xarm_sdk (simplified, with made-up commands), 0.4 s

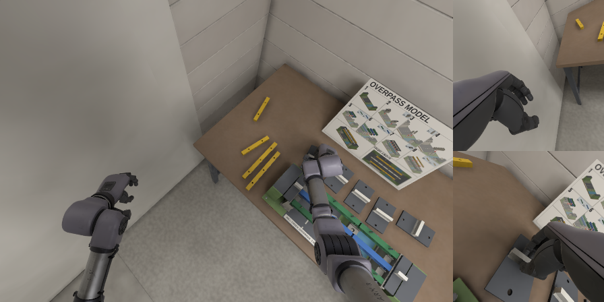R 533 -412 30, 0 0 -100, 87 -49 0, 12, tips 15 32 125, 21 59 126, 5 59 126, -11 40 66, -27 38 59. L 350 331 208, -1 0 -100, -100 0 1, 32, tips 15 -23 124, 23 -70 125, 5 -70 125, -11 -40 66, -27 -37 59. Base. Head 0 69. Camera 216 0 935, 36 0 -93, 0 -100 0
right.set_servo_cartesian([532.7, -411.8, 29.9, 179.9, 0.0, 60.5])
right.set_gripper_position(103)
right.move_thumb(15.2, 32.5, 124.6)
right.move_index(21.5, 59.0, 125.9)
right.move_middle(5.0, 59.1, 125.8)
right.move_ring(-11.3, 40.3, 66.0)
right.move_little(-27.1, 38.1, 59.2)
left.set_servo_cartesian([350.3, 330.6, 207.5, 179.6, -0.2, -90.2])
left.set_gripper_position(284)
left.move_thumb(15.2, -23.1, 123.9)
left.move_index(22.6, -70.3, 125.0)
left.move_middle(5.0, -70.0, 124.8)
left.move_ring(-11.3, -39.8, 65.5)
left.move_little(-27.0, -37.4, 59.3)
base.move(0.0, 0.0, 0.0)
head.move(-0.1, 68.8)

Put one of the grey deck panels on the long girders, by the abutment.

right.set_servo_cartesian([533.0, -411.5, 26.6, 180.2, 0.1, 60.5])
right.set_gripper_position(0)
right.move_thumb(15.5, 43.0, 121.6)
right.move_index(20.8, 51.8, 123.5)
right.move_middle(5.0, 52.9, 123.3)
right.move_ring(-11.5, 40.2, 65.2)
right.move_little(-27.5, 38.2, 58.9)
left.set_servo_cartesian([350.4, 330.6, 207.6, 179.6, -0.2, -90.2])
left.set_gripper_position(288)
left.move_thumb(15.1, -22.4, 123.9)
left.move_index(22.6, -70.4, 124.9)
left.move_ring(-11.5, -39.8, 65.6)
left.move_little(-27.4, -38.0, 59.5)
base.move(0.2, -0.2, 0.0)
head.move(-0.2, 68.8)
